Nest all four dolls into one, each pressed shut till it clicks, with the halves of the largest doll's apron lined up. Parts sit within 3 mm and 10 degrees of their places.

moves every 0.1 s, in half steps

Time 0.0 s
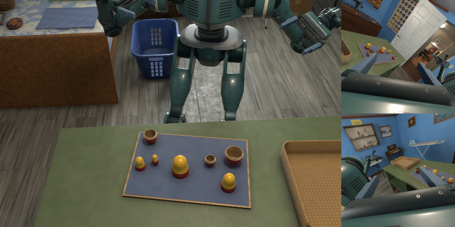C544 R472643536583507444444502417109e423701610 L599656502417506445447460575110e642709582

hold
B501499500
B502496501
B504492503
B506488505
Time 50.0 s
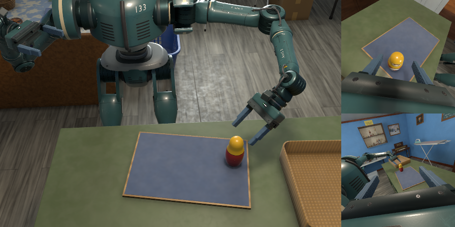C544 R401643480593507465465502406109e337701541 L551698431434567466455500589079e584649523

L543428521500500500518
L545422521
L541428521500500500516
L530446517
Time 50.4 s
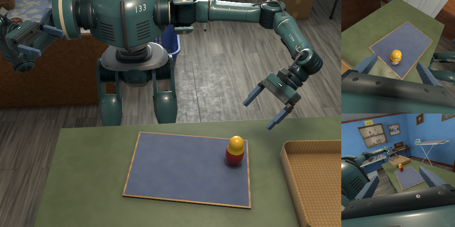C544 R401643480593507465465502406109e337701541 L560682436434567466454500589106e585647528

L520464511
L510482504
hold
hold
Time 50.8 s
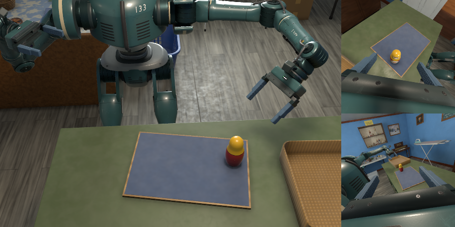C544 R401643480593507465465502406109e337701541 L563677437434567466455500589110e585646529

hold
hold
hold
hold
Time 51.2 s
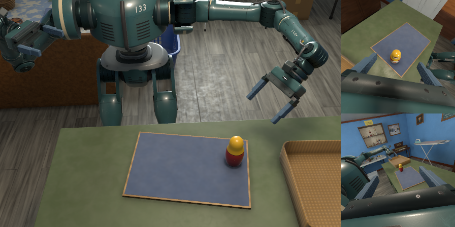C544 R401643480593507465465502406109e337701541 L563677437434567466455500589110e585646529

hold
hold
hold
hold
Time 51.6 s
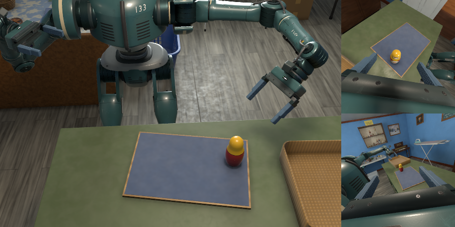C544 R401643480593507465465502406109e337701541 L563677437434567466455500589110e585646529

done
